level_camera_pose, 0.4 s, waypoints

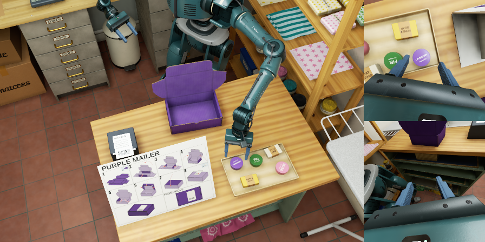R -303 1425 1422, 61 50 -61, -70 -1 -71, 58. L 184 1486 776, -6 94 -34, -98 0 18, 74. Base. Camera 2442, -3 84 54, 100 3 0
R424856606561550439430499429058 L546872444494594466402500518074 B500500500

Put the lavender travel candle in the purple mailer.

L547884443494594466402501518074
